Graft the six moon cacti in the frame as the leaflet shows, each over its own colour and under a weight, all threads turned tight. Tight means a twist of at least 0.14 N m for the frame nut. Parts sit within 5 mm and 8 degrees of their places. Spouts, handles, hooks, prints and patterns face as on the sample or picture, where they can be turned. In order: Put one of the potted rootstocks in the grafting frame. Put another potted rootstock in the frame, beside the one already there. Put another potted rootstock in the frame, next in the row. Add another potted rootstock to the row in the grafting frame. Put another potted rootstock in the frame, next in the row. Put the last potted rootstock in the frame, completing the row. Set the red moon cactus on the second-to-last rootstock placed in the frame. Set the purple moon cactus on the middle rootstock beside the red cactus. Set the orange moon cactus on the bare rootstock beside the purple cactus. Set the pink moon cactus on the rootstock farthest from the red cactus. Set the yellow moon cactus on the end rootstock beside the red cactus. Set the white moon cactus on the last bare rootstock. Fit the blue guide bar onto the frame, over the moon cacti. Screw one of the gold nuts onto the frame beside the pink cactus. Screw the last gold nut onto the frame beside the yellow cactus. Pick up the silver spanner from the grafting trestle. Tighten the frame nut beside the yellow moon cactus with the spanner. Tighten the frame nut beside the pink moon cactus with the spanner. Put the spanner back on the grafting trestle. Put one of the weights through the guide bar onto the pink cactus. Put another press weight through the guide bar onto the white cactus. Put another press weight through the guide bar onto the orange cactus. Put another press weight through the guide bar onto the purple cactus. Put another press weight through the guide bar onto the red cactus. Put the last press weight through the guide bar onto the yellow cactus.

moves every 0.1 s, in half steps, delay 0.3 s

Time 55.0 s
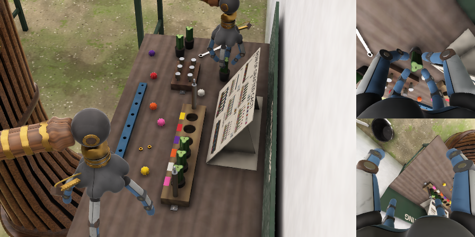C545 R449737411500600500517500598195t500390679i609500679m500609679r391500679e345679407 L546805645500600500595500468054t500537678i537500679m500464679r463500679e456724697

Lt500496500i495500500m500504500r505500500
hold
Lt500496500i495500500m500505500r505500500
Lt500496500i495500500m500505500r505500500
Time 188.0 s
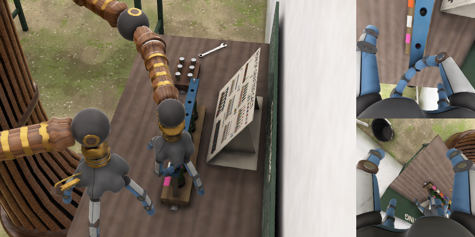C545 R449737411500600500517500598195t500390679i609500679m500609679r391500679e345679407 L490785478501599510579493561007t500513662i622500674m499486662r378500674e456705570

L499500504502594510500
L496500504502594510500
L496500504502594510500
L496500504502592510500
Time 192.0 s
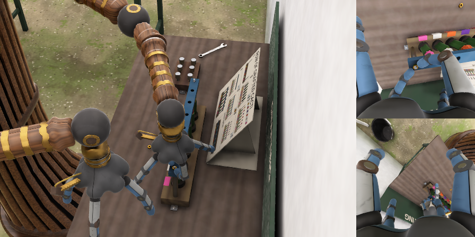C545 R449737411500600500517500598195t500390679i609500679m500609679r391500679e345678407 L490785478502599510453492588019t500519663i645500658m500481663r358500661e457702570

L497498503497426492500
L496498504498414490500
L496498504498410490500
L497498503498410490500
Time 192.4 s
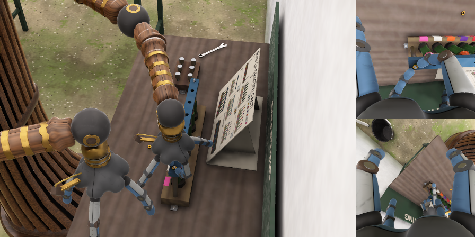C545 R449737411500600500517500598195t500390679i609500679m500609679r391500679e345678407 L490785478502599510436493577019t500520663i646500658m500481663r354500658e457702570

L499498504497410492500
L499498504497408492500
L499498504498408490500
L497498503498410490500
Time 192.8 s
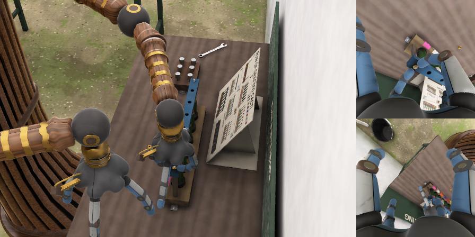C545 R449737411500600500517500598195t500390679i609500679m500609679r391500679e345678407 L490785478502599511401501512019t500520663i646500658m500481663r354500657e457702570

L496498504498410490500
L496498504498410490500
L497498503498410490500
L499496504498410490500
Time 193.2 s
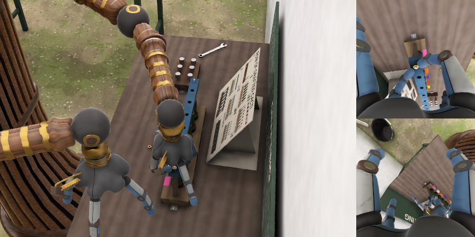C545 R449737411500600500517500598195t500390679i609500679m500609679r391500679e345678407 L490785478502599511417508445019t500520663i646500658m500481663r354500657e456702570

L497496506498410490500
L496498504498408490500
L497498503498408490500
L497498503498410490500
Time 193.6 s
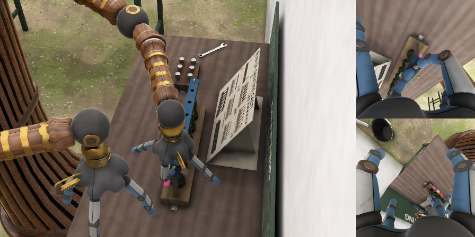C545 R449737411500600500517500598195t500390679i609500679m500609679r391500679e345678407 L490785478502599511465511407019t500520663i646500658m500481663r354500657e456702569

L497498503497410489500
L496498504497410489500
L497496506498410490500e490512490
L499498504497410492500
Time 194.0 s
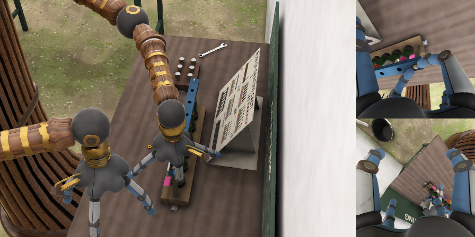C545 R449737411500600500517500598195t500390679i609500679m500609679r391500679e345678407 L490785478501599511534510406019t500520663i646500658m500481663r354500657e456703569

L497500503497410492500
L497496503498408490500
L497496503498408490500
L497498503498410490500
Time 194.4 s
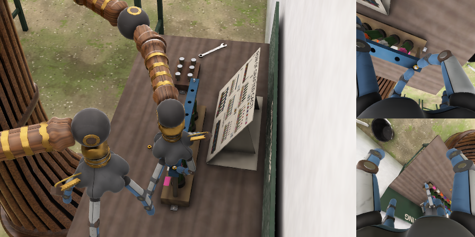C545 R449737411500600500517500598195t500390679i609500679m500609679r391500679e345679407 L490785478501599510591503458019t500520663i646500658m500481663r354500657e457704570

L497498503500416492500
L496498504498424493500
L496498504498448496500
L499498504500478497500
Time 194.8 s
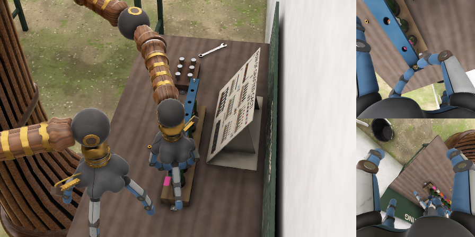C545 R449737411500600500517500598195t500390679i609500679m500609679r391500679e345679407 L490785478502599510598497518019t500520663i646500658m500481663r354500657e457705570

hold
Lt500499500
Lt500495500m500505500
hold
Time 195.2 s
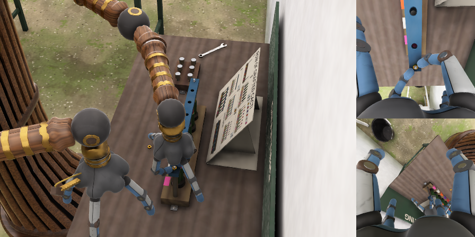C545 R449737411500600500517500598195t500390679i609500679m500609679r391500679e345679407 L490785478501599510583493555019t500520663i646500658m500481663r354500657e456705570

Lt500495500m500505500
Lt500498498m500503498r501500501
Lt500497497i496500503m500504496r506500505
Lt500498498i492500507m500505496r508500506
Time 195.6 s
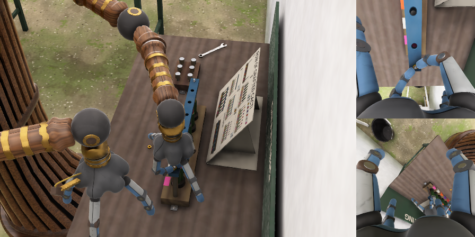C545 R449737411500600500517500598195t500390679i609500679m500609679r391500679e345679407 L490785478502599510584493554011t500515663i646500658m500485663r354500657e456705570

Lt500497499r508500506
Li492500506r508500506
Li493500505r508500505
Li495500504r508500505
Li493500504r507500505
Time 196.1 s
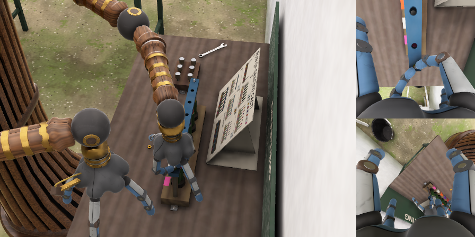C545 R449737411500600500517500598195t500390679i609500679m500609679r391500679e345679407 L490785478502599510584493554009t500514662i640500663m500486662r361500663e456705570

L496498504500520503500
L496498504500550506500i497500502r505500503
L497500503500572508500i495500503r507500504
L497500503500584508500
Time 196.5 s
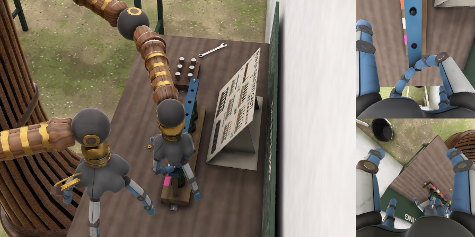C545 R449737411500600500517500598195t500390679i609500679m500609679r391500679e345679407 L490785478502599510584493554009t500513662i632500669m500485662r370500669e456705570

L497498503500590508500i497500502
L497498503502592510500i498500501r502500501
L497500503502590510500
L497498503500590508500
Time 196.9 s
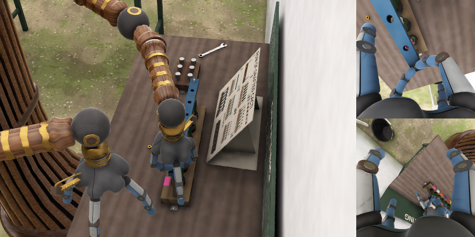C545 R449737411500600500517500598195t500390679i609500679m500609679r391500679e345679407 L490785478501599510600498508008t500514663i625500673m499486662r377500673e457704570

L496498504500590508500
L497498506500592508500i499500500m502504498
L497498506502594510500
L497498506502594510500i498500501
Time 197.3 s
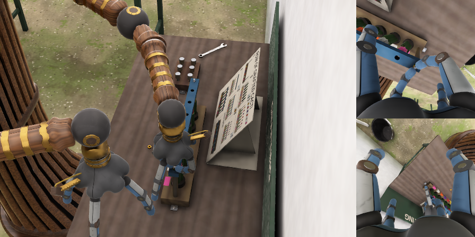C545 R449737411500600500517500598195t500390679i609500679m500609679r391500679e345679407 L490785478501599510581505442007t500513662i623500674m499486662r379500674e456703570

L499498504502594510500
L499498504502596510500
L499498504502596510500
L499500504500594508500
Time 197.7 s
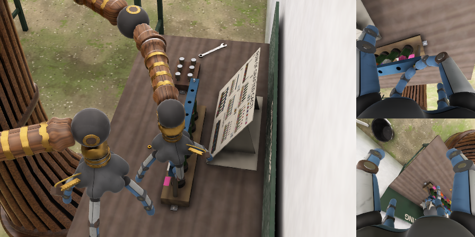C545 R449737411500600500517500598195t500390679i609500679m500609679r391500679e345679407 L490785478501599511522510403007t500513662i622500674m500487662r379500674e457703570

L499500504500594508500
L499498504502594510500
L499498504502594510500
L499498504502594510500
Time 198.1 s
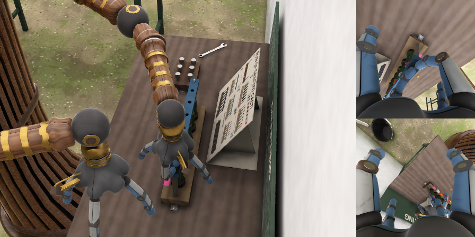C545 R449737411500600500517500598195t500390679i609500679m500609679r391500679e345679407 L490785478502599510443510418007t500513662i621500675m501487662r379500674e457702570

L499498504502596510500t500497498m499503498
L499498504502596510500
L499498504502594510500
L499498504502594510500
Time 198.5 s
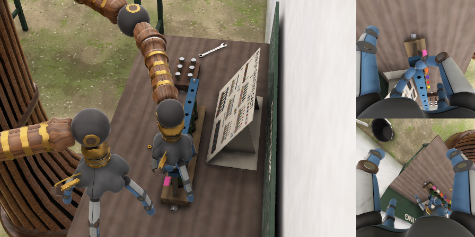C545 R449737411500600500517500598195t500390679i609500679m500609679r391500679e345679407 L490785478502599511405505468007t500513663i621500675m501487662r379500674e457701570

L497498503502592510500
L496498504502582507500e491508489
L497498506500564506500t500498498m501502499
L499500504502532504500t500499499m501501499
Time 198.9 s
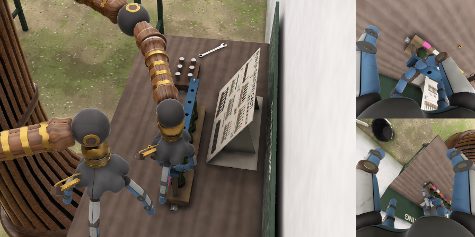C545 R449737411500600500517500598195t500390679i609500679m500609679r391500679e345679407 L490785478502599510408498540007t500513663i621500675m500487662r379500674e457701570

L497500503501508501500t500501500m501500500
Lt500502500m500499499
Lt500503500m501498500
Lt500503500m501497500
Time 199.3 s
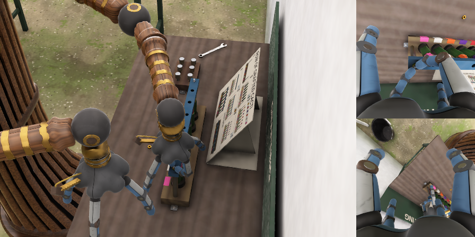C545 R449737411500600500517500598195t500390679i609500679m500609679r391500679e345679407 L491785478502599510436493577008t500514663i621500675m500486663r379500674e457701570

Lt500504500i505500498m500496500r495500498
L497496503i514500491m500497500r486500492
Li516500490r484500490
Li514500490r485500489
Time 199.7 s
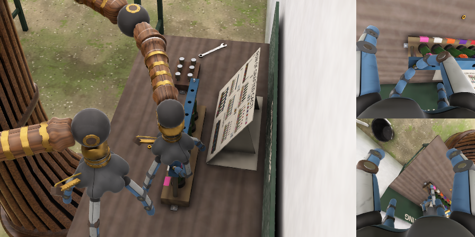C545 R449737411500600500517500598195t500390679i609500679m500609679r391500679e345679407 L490785478502599511436493577013t500517663i621500675m500484662r379500674e457701570

Li512500491r488500491
Li508500493r492500493
Lr495500496
Li503500497
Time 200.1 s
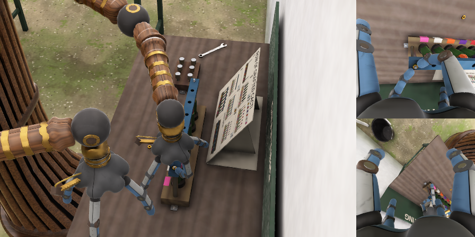C545 R449737411500600500517500598195t500390679i609500679m500609679r391500679e345679407 L490785478502599511436493577019t500519663i637500665m500481662r363500665e457701570

Lr496500496
L495492509t500501500m500498500r498500498
L491480521499494499500
L485472539497488500500t500501500r497500497
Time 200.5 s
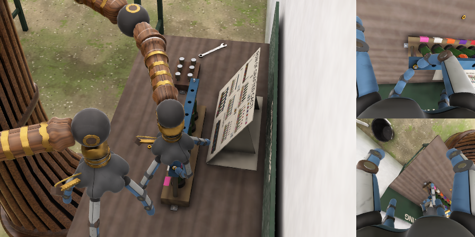C545 R449737411500600500517500598195t500390679i609500679m500609679r391500679e345679407 L490785478502599511436493577019t500519663i645500658m500481662r356500659e457701570

L475478561497480500500
L467488581497474500500
L463500594496470499500
L459508602496466499500e542520604
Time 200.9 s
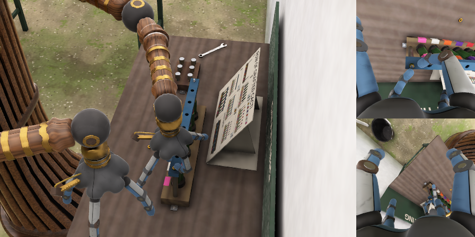C545 R449737411500600500517500598195t500390679i609500679m500609679r391500679e345679407 L489782481502599510433494574021t500520663i646500657m500480662r356500660e462699576

L456518604496464502500
L456524602497464503500
L459534599497466503500
L460548594496468502500
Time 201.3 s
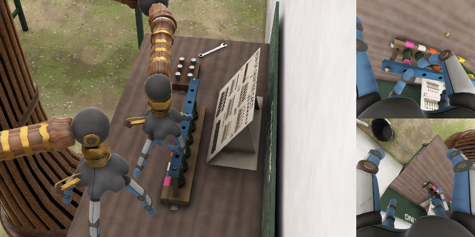C545 R449737411500600500517500598195t500390679i609500679m500609679r391500679e345679407 L480782503503600506416499554022t500521663i646500657m500479662r356500660e475702607

L464564587496472502500e502550582
L469576576497476503500e495558569
L475588561499480501500e489562550
L479596549499484501500e485562539
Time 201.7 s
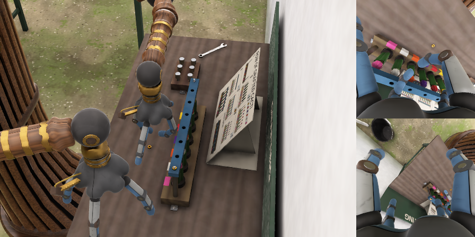C545 R449737411500600500517500598195t500390679i609500679m500609679r391500679e345679407 L472789522502600503406501534022t500521663i646500657m500479662r356500660e478707623

L480598542499486501500e482560533
L483594539497488500500e481556529
L487574531497492500500e484544523
L491552521500494500500
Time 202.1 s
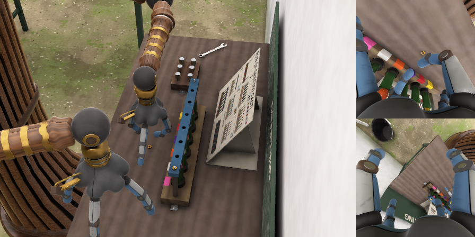C545 R449737411500600500517500598195t500390679i609500679m500609679r391500679e345679407 L467808535501600501402500518022t500521663i646500657m500479662r356500660e476720637

L496526513
hold
hold
hold
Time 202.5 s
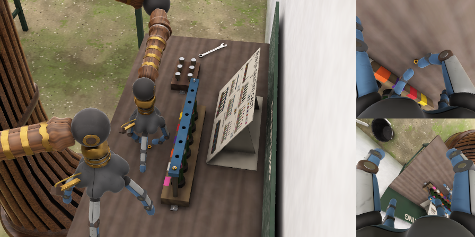C545 R449737411500600500517500598195t500390679i609500679m500609679r391500679e345679407 L464825541500600500401500511022t500521663i646500657m500479662r356500660e472729642

hold
hold
hold
L500500500
hold
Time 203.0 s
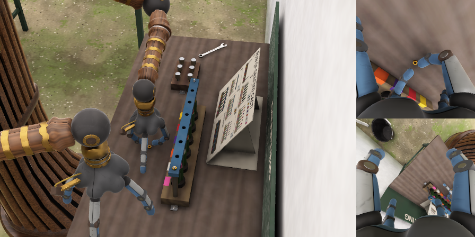C545 R449737411500600500517500598195t500390679i609500679m500609679r391500679e345679407 L464826542500600501401500511022t500521663i646500657m500479662r356500660e472730642

hold
hold
L497512503
L497524503
L499524501
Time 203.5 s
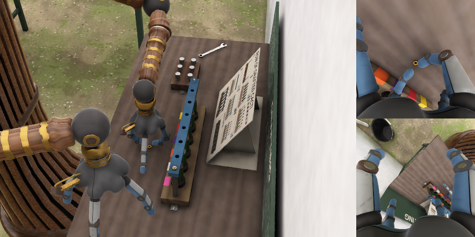C545 R449737411500600500517500598195t500390679i609500679m500609679r391500679e345679407 L464826541500600501401500511022t500521663i646500657m500479662r356500660e472730642

L500518503
hold
hold
L499500501
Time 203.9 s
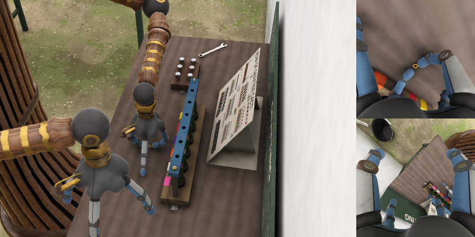C545 R449737411500600500517500598195t500390679i609500679m500609679r391500679e345679407 L464830541500600501401500511022t500521663i646500657m500479662r356500660e472731641

hold
Lt500498501m500502501r498500498
Lt500496501m500504501
Lt500495500m500504500
Lt500495500m500505500
Lt500499499m500501499
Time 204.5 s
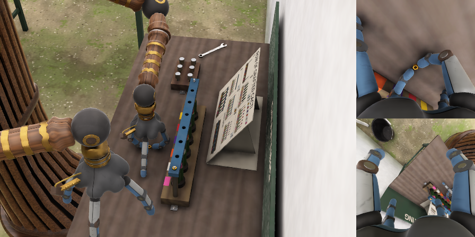C545 R449737411500600500517500598195t500390679i609500679m500609679r391500679e345679407 L464832542500600501401500511021t500520663i646500657m500480662r356500660e471732641

Lt500498499i496500503m500504498r499500499
Lt500498498i492500506m500505497r503500503
Li492500506r506500505
Lt500498499i492500506m500503498r507500505
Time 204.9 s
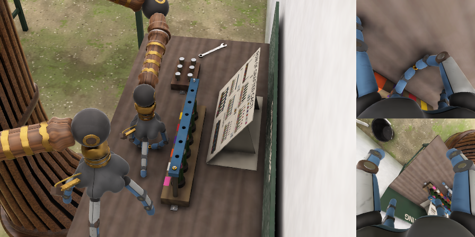C545 R449737411500600500517500598195t500390679i609500679m500609679r391500679e345679407 L464832541500600501401500511010t500514662i646500657m500484663r357500660e471732641

Li493500505r506500505
Li492500505r505500504
L497498503t500498499i492500505m500502499r507500505
L499482504500498500500r505500503
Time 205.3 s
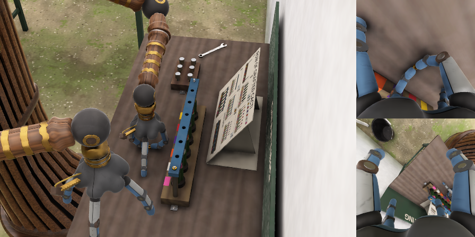C545 R449737411500600500517500598195t500390679i609500679m500609679r391500679e345679407 L464832541500600501401500511008t500514662i639500663m500486661r362500664e471732641

L502462510500496500500
L508434524499488499500i496500503m500503499r504500502e506478531
L512412539497476500500i496500503r506500504
L517406552499468501500i496500503r507500504
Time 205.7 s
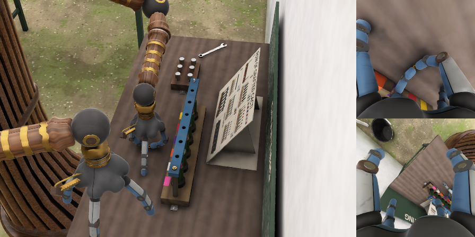C545 R449737411500600500517500598195t500390679i609500679m500609679r391500679e345679407 L464830542500600500401500510007t500513662i632500667m500486661r368500669e472731642

L523408557499464501500t500498499i495500503r506500503
L526410557499464501500i495500503e500466564
L530410556500462503500i495500503m500503498r503500501e497470558
L531410554500462503500e496468554
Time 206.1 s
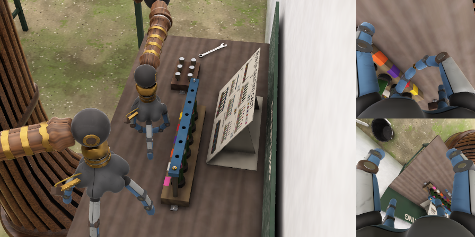C545 R449737411500600500517500598195t500390679i609500679m500609679r391500679e345679407 L467813549501600499400500494007t500513662i627500670m500487662r374500672e473725653

L532412553499462501500m500504498
L534424551499462501500
L537438549500462503500
L538458544499464504500
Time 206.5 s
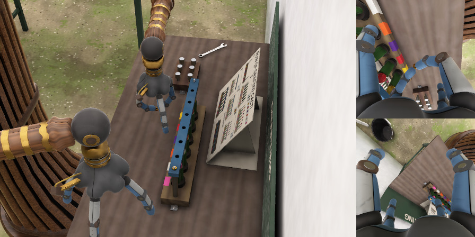C545 R449737411500600500517500598195t500390679i609500679m500609679r391500679e345679407 L473793561500600497406499467007t500513662i622500674m500487662r379500674e472717667

L541476544499464501500
L542486543499462501500
L544486541499462501500
L545488540499464501500e488506524
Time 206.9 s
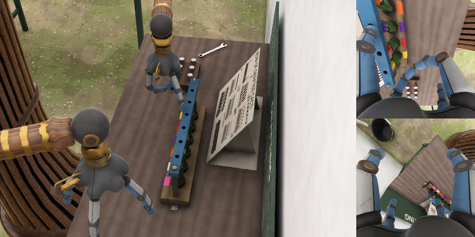C545 R449737411500600500517500598195t500390679i609500679m500609679r391500679e345679407 L483779572499600495421496439007t500513662i621500674m500487662r379500674e469711680

L548488537499464501500e489508520
L550488534500464503500
L550488531500464503500
L552488530499464501500
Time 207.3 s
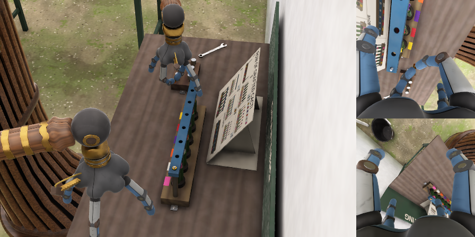C545 R449737411500600500517500598195t500390679i609500679m500609679r391500679e345679407 L492777580499600494439495421007t500513662i621500674m500487662r379500674e467711685

L550488528499466501500
L540490522499472501500
L527494515499476501500
L513496510499462501500
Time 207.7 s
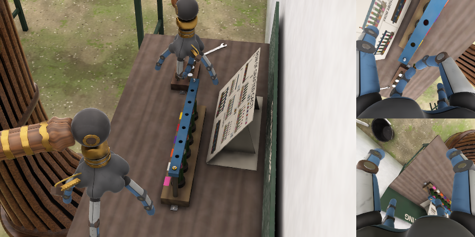C545 R449737411500600500517500598195t500390679i609500679m500609679r391500679e345679407 L503774586498600493464493407007t500513662i621500674m500487662r379500674e465711688

L502498504500442503500
L499500501502424504500e500518492
L497500500502414507500
L497500500502410507500
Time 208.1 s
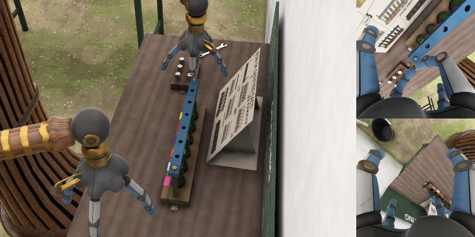C545 R449737411500600500517500598195t500390679i609500679m500609679r391500679e345679407 L510773589498600492494492401007t500513662i621500674m500487662r379500674e465711689

L499498504502408507500
L497498503500408508500e498522493
L497498503500410508500
L499500501502408507500
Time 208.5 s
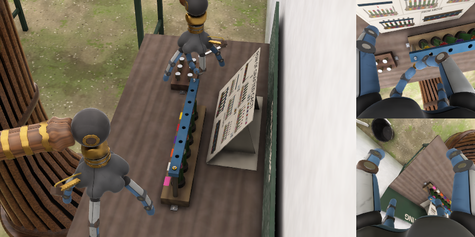C545 R449737411500600500517500598195t500390679i609500679m500609679r391500679e345679407 L510773589498600492549494413007t500513662i621500674m500487662r379500674e465714688

L499498501502404507500e498522487
L497500503502404507500
L497500503503404508500
L497498503502404510500
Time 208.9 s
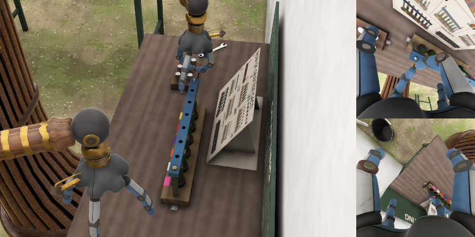C545 R449737411500600500517500598195t500390679i609500679m500609679r391500679e345679407 L510773589498600491594499466007t500513662i621500674m500487662r379500674e464718687

L499498501500404508500
L499500504502404507500e495528487
L497500503502404507500
L499498501502414507500e503502494
